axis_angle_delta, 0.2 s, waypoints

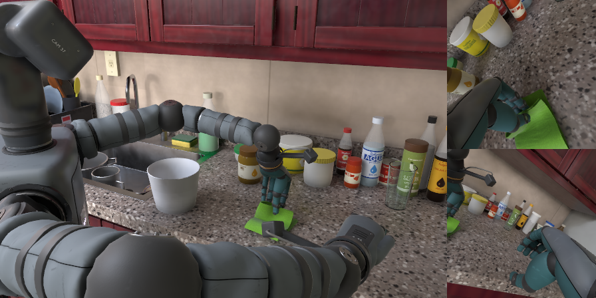R 568 -183 1055, 37 41 -83, 74 42 53, 40, tips 15 19 124, 21 74 125, 4 74 125, -13 75 122, -27 77 109. L 572 120 973, -15 -15 -98, -70 -68 21, 0, tips 15 -36 125, 22 -51 126, 4 -52 126, -13 -47 122, -27 -48 109. Camera 207 -602 1448, 27 89 -36, 96 -29 0

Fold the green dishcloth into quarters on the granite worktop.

right position: 0.0 0.1 0.0; rotation: 0.26 -0.55 0.79 0.3; gripper: 4.0; thumb: 0.0 0.0 0.0; index: 0.0 -0.1 0.0; middle: 0.0 0.0 0.0; ring: 0.0 -0.1 0.0; little: -0.1 -0.1 0.0
left position: 0.7 0.5 -0.4; rotation: -0.61 0.26 -0.75 2.7; thumb: 0.0 -1.1 -0.3; index: -0.1 0.7 -0.3; middle: 0.0 0.4 -0.2; ring: 0.0 0.0 0.0; little: 0.0 -0.1 0.0
